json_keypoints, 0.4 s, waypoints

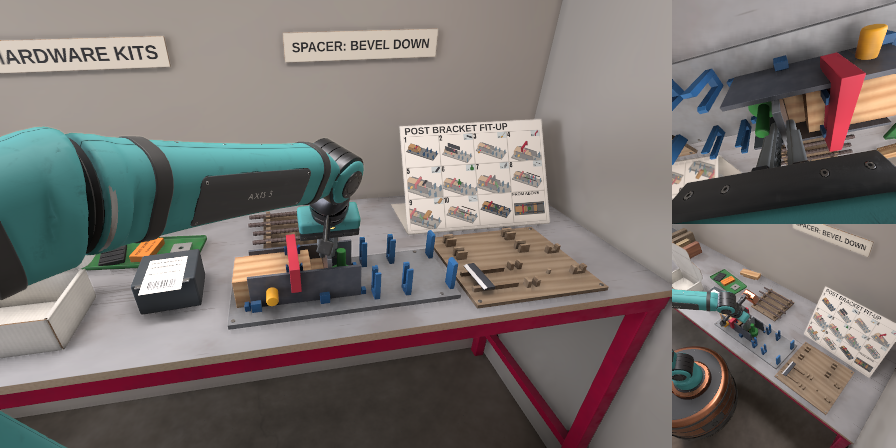R 479 149 92, 23 32 -92, -81 59 0, 9. Camera 40 -315 510, 62 62 -49, 70 -72 -2
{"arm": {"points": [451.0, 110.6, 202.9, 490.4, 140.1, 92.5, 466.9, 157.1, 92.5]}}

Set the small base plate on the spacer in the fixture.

{"arm": {"points": [450.3, 111.0, 178.7, 486.1, 143.4, 68.4, 470.0, 155.1, 68.4]}}
